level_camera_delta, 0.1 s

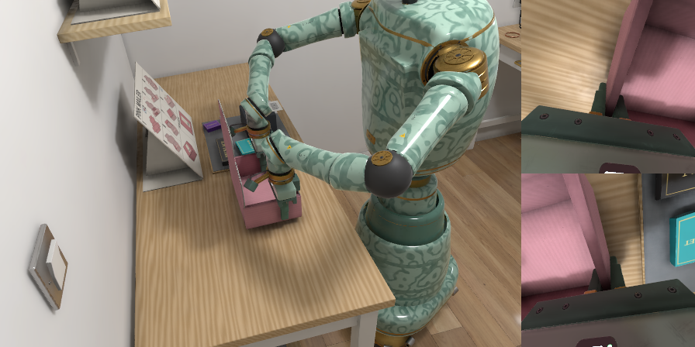R -63 780 1072, 1 100 0, -23 0 97, 9. L -8 776 848, 0 100 0, -23 0 97, 9. Base. Camera 819, -5 60 80, 100 9 0

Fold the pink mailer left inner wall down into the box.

R500516494499500501491 L499515496500499501498 B500500500
